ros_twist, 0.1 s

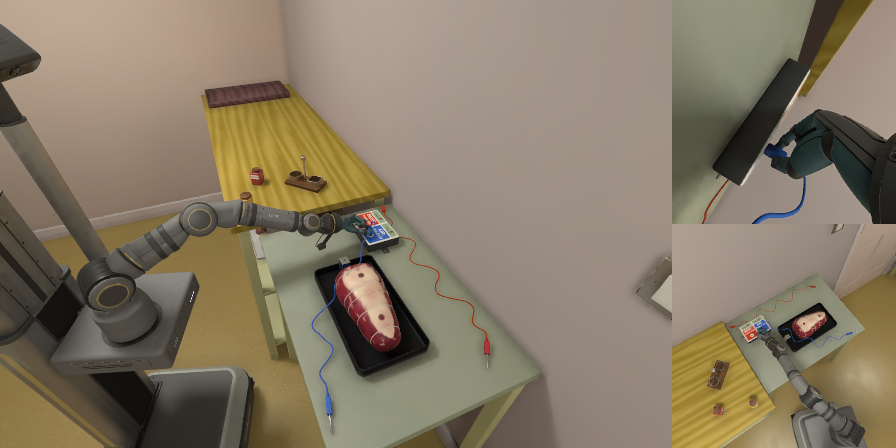R 745 275 56, 89 -28 -36, 31 95 1, 1, tips 9 30 103, 15 50 106, 6 38 53. Base. Camera 598 -573 772, 3 78 -63, 100 -6 -2

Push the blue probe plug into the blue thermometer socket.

twist: {linear: {x: 0.000, y: 0.000, z: 0.000}, angular: {x: 0.00, y: 0.00, z: 0.00}}
gripper: {position: 0.000}
thumb: {thumb_x: 0.000, thumb_y: 0.000, thumb_z: 0.000}
index: {index_x: 0.000, index_y: 0.000, index_z: 0.000}
middle: {middle_x: 0.000, middle_y: 0.000, middle_z: 0.000}
cmd_vel: {linear: {x: 0.000, y: 0.000}, angular: {z: 0.00}}
